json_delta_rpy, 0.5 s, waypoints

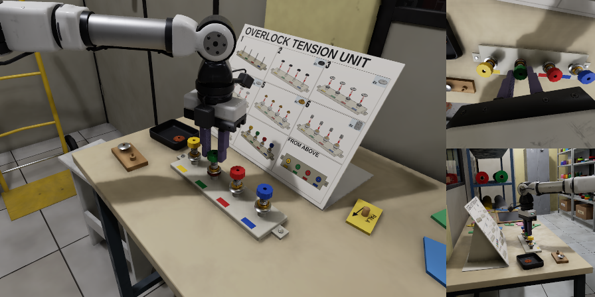R 793 70 77, 0 -1 -100, 35 -94 0, 27. Camera 478 -341 417, 54 65 -54, 78 -62 3

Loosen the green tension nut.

{"arm": {"position": {"x": 0.3, "y": 0.8, "z": 0.1}, "rotation": {"roll": 0.4, "pitch": 0.5, "yaw": 68.1}, "grip": 0.19}}
